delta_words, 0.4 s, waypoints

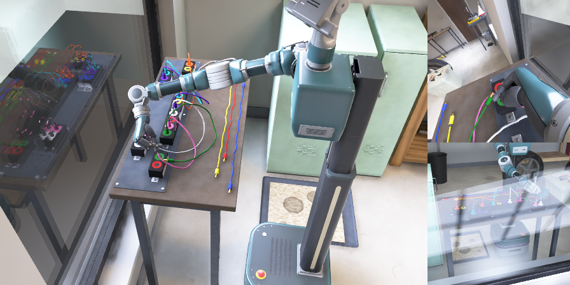R -202 1036 1060, 70 57 -42, -59 15 -79, 0, tips 9 55 118, 20 33 116, 6 46 63, -10 44 55, -22 42 51. Base. Camera 1120, 0 69 73, 100 0 0

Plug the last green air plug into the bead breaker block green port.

R left 2 up 29 near 4 tipaway 1 ccw 2 tipleft 3t506479505i495527509m500497509r500497506l501498505 B500500500
